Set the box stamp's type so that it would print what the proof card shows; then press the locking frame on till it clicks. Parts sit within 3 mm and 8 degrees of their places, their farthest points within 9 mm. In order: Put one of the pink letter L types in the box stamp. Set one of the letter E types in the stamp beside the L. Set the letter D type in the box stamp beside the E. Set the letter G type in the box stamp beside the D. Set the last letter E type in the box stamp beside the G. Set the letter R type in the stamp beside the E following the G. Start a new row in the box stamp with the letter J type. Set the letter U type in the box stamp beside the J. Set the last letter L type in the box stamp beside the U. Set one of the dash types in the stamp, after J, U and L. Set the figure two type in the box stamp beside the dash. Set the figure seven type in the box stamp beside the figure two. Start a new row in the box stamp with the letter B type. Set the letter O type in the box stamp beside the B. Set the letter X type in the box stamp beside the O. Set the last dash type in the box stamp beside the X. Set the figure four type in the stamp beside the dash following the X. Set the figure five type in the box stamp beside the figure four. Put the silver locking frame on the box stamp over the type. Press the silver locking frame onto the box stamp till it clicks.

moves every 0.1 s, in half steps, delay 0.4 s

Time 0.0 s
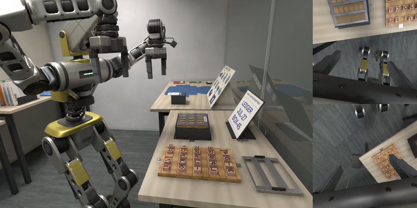C516 R462518402500600500554500584110e399475368 L499527469500600500446500416110e501483540

hold
B501500504
B504500514
B508500527
R502500501 B512500540
L502500501 B516501552
R502500501 L500500502 B519501562
B521501569
B522502573
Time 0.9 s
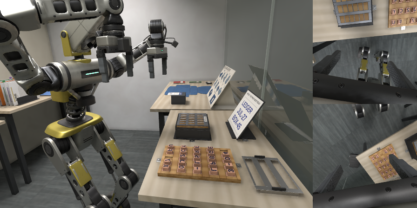C516 R468518404500600500549500587110e405475368 L501527473500600500451500413110e500483543

B522502575
L500500502 B522502574
B521501571
B519501565
B516501556
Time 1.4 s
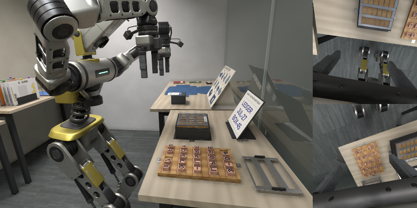C516 R495518419500600500526500597110e441475368 L509527494500600500474500404110e492483561

B514501546
B510500534
R500500498 B506500521
L500500498
L500500498
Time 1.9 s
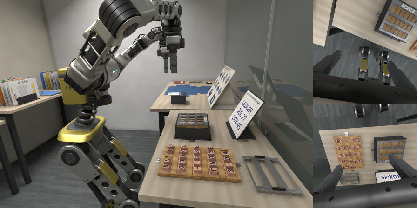C516 R516518440500600500502500600110e477475378 L512527516500600500498500400110e478483577

R500500498
hold
hold
R500502500500502500460
R501506496500510500460 L502500501
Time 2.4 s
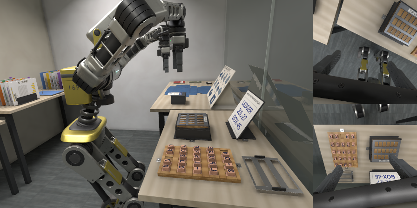C516 R519518445500600500497500600110e486475382 L511527521500600500503500400110e473483581

R504514489500520500460 L505500505
R505526478500530500463 L509500510
R505538470500536500500 L511502514
R507550459500538500500 L514502517
R510558453500538500500 L518502523
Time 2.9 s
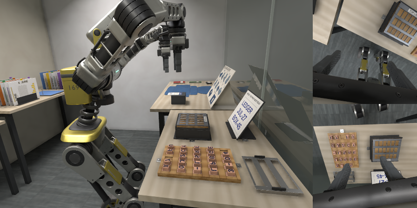C516 R520519444500600500502500600070e486475381 L512527521500600500503500400110e473483581

R511562450500540500500e486524464 L523502528
R511564450500540500500e484522467 L526502531
R511562450500538500500 L528502534
R511562450500538500500 L531502536
R511564450500538500500 L531502536
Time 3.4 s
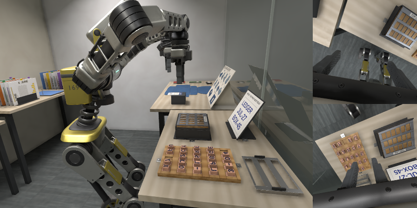C516 R522531434500600500535500594033e484480374 L516527526500600500503500400110e473485582

R511564448500538500500 L531502536
R511562448500540500500 L529502536
R511562450500540500500e487524478 L528502533
R512564452500538500500e487528478 L525502527
R511564450500538498500e488542476 L520502524
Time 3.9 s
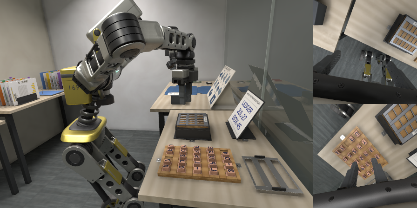C516 R525548420500600500566500575033e480488365 L524528535500600500503500400110e473487584

R511564450500538498500e489542478 L517502519
R510564453500538500500e490536482 L514500515
R510566457498540500500e492542483 L509500512
R509568459498540500500 L506500507
R506564466500538500500
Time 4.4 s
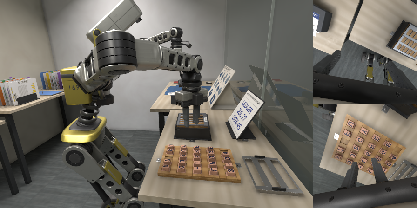C516 R527566407500600500589500546033e476497358 L530528543500600500503500400110e474489585

R504558474500538500500
R503548487500538498500
R503538493500538498500e501524498
R501528498500532500500
R500518500500524500500
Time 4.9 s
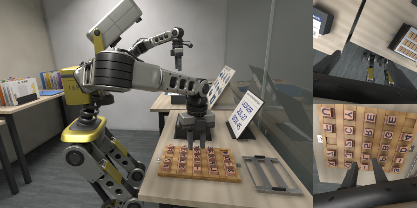C516 R530584396499600500599501510033e475507354 L532528545500600500503500400110e474489584

R500508502500514500500
hold
hold
hold
R500516500
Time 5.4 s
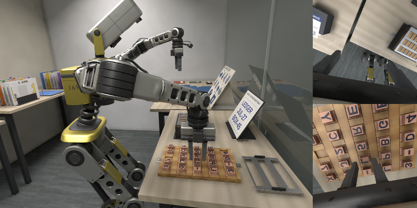C516 R530592395500600500598500481033e476511354 L532528545500600500503500400110e474489584

R500532502
R500528500
R500514500
hold
hold
R500500500500500500467
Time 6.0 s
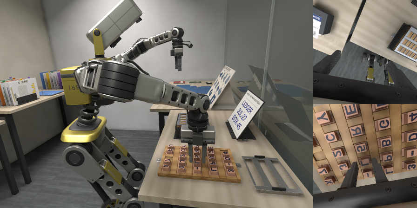C516 R530595395500600500598500480033e477513355 L532528545500600500503500400110e474489584

hold
hold
hold
R500498500
R500486500
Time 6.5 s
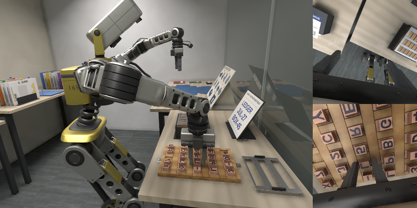C516 R530597395500600500598500480021e477513355 L532528545500600500503500400110e474489584

R500472500
R501450504
R503430514
R511428539
R517438564
R523456583e554468545
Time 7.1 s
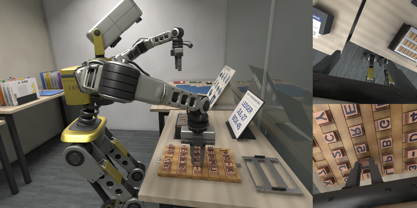C516 R530594395500600500598500480021e476512355 L532528545500600500503500400110e474489584

R525472593
R526486597
R527496598
R527500598
R527500598
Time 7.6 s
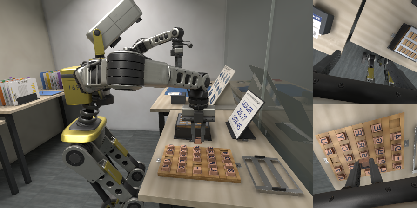C516 R534578407500600500598500481021e482506360 L532528545500600500503500400110e474489584

R529500598
R528500596e541498581
R525502589
R520504577
R515508556
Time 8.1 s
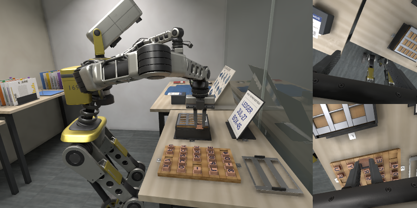C516 R541576434499600499598500481021e499504378 L532528545500600500503500400110e474489584

R510510533
R505506513
hold
hold
hold
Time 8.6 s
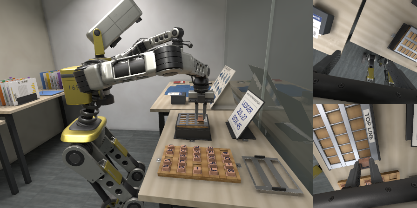C516 R547577456499600499598501480021e508505398 L532528545500600500503500400110e474489584

hold
hold
R500500498
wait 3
R500512500
R500524500
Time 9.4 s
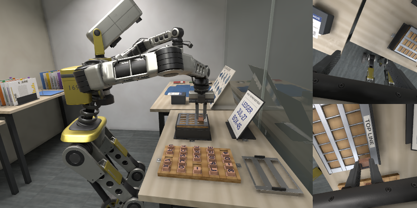C516 R548578457500600500598500481021e508506399 L532528545500600500503500400110e474489584

R500526500
R500518502
R500510502
R500508500
hold
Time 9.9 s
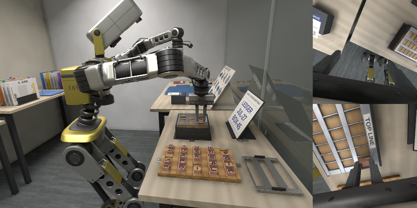C516 R548581457500600500598500481021e508507399 L532528545500600500503500400110e474489584

R500502498500500500512
hold
hold
hold
R500498502
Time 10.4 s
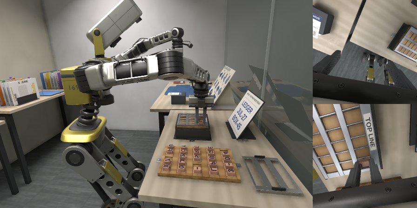C516 R548583457500600500598500481021e509509400 L532528545500600500503500400110e474489584

R500488500
R499476496
R493470477
R485472454
R478492429
R470520413
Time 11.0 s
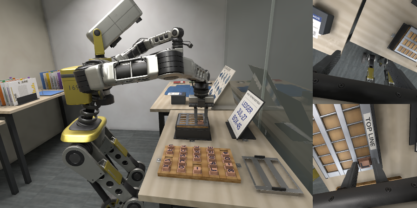C516 R548582457500600500598500481033e509508400 L532528545500600500503500400110e474489584

R469540409e466508426
R470550413e463512430
R473550420e466516440
R476548430
R484534448
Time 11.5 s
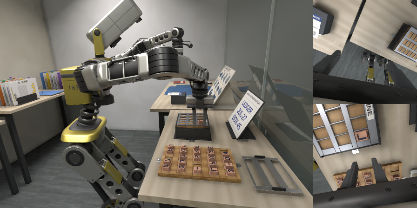C516 R542581440500600500598500480033e503506386 L532528545500600500503500400110e474489584

R488520468
R494508485
hold
hold
hold
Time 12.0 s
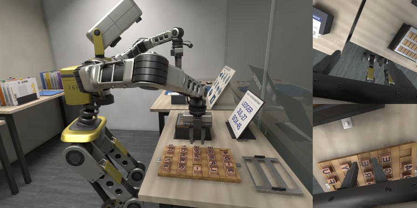C516 R536592422500600500598500481033e494510371 L532528545500600500503500400110e474489584

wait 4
R500514500
R500528500
R500524500
R500512500
hold
